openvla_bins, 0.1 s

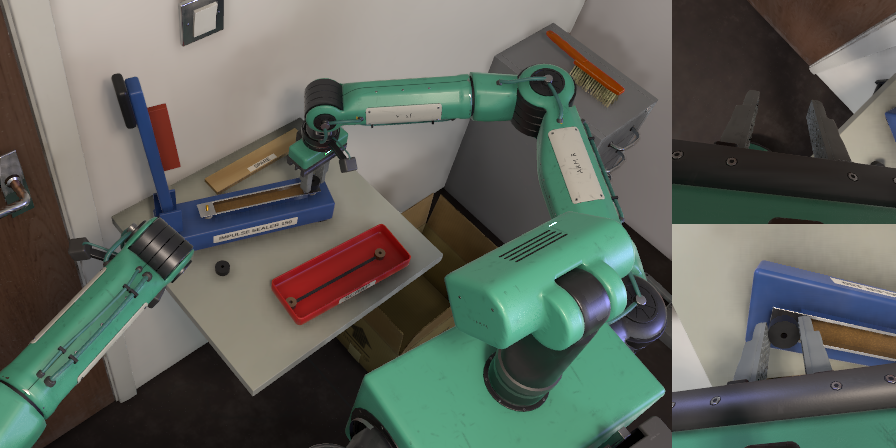R -45 -85 1458, -12 58 81, -71 51 -48, 27. L -345 125 1151, -52 42 74, 24 -76 60, 46. Base. Camera 1216, 12 -58 -80

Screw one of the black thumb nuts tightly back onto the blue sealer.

128 128 128 122 154 164 47 128 128 128 128 128 128 106 128 128 128
